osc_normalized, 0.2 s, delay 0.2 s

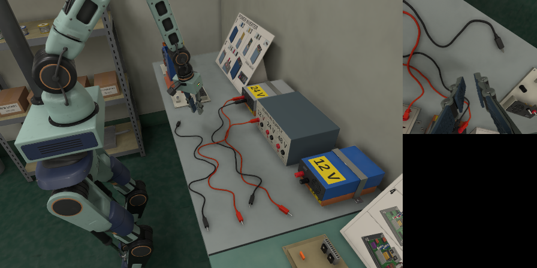R 451 165 101, 20 17 -97, -68 73 -1, 22. Base. Camera 267 -780 731, 16 76 -63, 96 -25 -7

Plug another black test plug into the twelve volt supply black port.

[-0.190, 0.088, -0.052, 0.008, -0.006, 0.166, 0.68, 0.000, 0.000, 0.000]
